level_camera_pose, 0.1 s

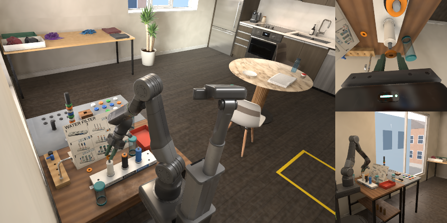R -269 941 893, -37 84 -40, 74 0 -67, 32. Base. Camera 1141, 4 56 83, 100 -8 0
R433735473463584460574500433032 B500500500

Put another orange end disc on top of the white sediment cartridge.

R433736473463584460574500433021
